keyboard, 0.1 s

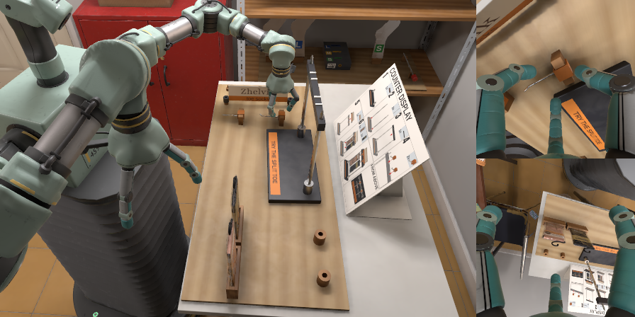R -166 511 417, 0 100 0, 33 0 95, 142, tips 0 -82 147, 71 41 147, -71 41 147. L 130 854 1047, 1 100 0, 100 -1 -7, 58, tips 0 37 147, 32 -19 146, -32 -18 146. Base. Camera 1730, -1 73 68, 100 2 0

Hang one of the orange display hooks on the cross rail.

L> f6 s1 j1 x1
